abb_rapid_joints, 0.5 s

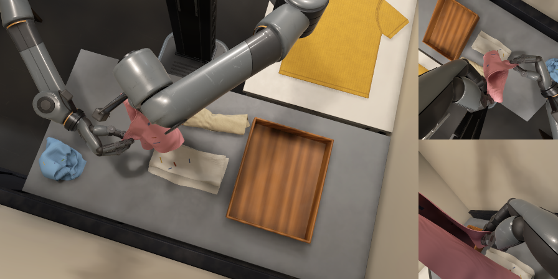R joints 57 37 -76 66 -13 31 153, 625 80 320, -37 86 -36, 92 39 -1, 0, tips 16 39 124, 24 51 125, 6 48 125, -13 47 121. L joints 84 63 -64 79 -71 100 -71, 548 110 499, -27 -71 -65, -17 -63 76, 0, tips 14 -42 123, 24 -49 124, 6 -51 125, -13 -48 121. Torso joints 819. Base. Camera 721 349 1165, -19 -6 -98, -30 95 0
T_ROB_R: MoveAbsJ [57.5,37.2,-75.6,66.4,-13.2,31.1,153.4], vmax, fine, tool0;
T_ROB_R: g_MoveTo 0.0;
T_ROB_R: Set_thumb [16.3,39.1,124.3];
T_ROB_R: Set_index [23.8,51.1,125.1];
T_ROB_R: Set_middle [5.6,48.3,125.1];
T_ROB_R: Set_ring [-12.6,47.2,120.7];
T_ROB_L: MoveAbsJ [83.7,63.1,-63.9,79.4,-70.9,99.6,-70.7], vmax, fine, tool0;
T_ROB_L: g_MoveTo 0.0;
T_ROB_L: Set_thumb [13.7,-42.4,122.9];
T_ROB_L: Set_index [23.6,-48.8,124.4];
T_ROB_L: Set_middle [5.6,-50.7,125.0];
T_ROB_L: Set_ring [-12.6,-47.8,121.2];
Set_torso [819.1];
Set_base [0.0,0.0,0.0];

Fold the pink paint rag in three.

T_ROB_R: MoveAbsJ [58.4,42.0,-76.9,71.6,-15.3,26.9,155.7], vmax, fine, tool0;
T_ROB_R: Set_thumb [20.7,68.2,111.5];
T_ROB_R: Set_index [21.9,33.6,117.2];
T_ROB_R: Set_middle [5.6,39.7,120.5];
T_ROB_R: Set_ring [-13.0,47.1,120.8];
T_ROB_L: MoveAbsJ [86.2,64.8,-64.5,84.5,-78.6,96.5,-80.0], vmax, fine, tool0;
T_ROB_L: Set_thumb [19.7,-66.3,111.9];
T_ROB_L: Set_index [22.8,-32.7,116.9];
T_ROB_L: Set_middle [5.6,-42.6,120.8];
T_ROB_L: Set_ring [-13.0,-47.7,121.3];
Set_base [0.2,0.0,0.0];
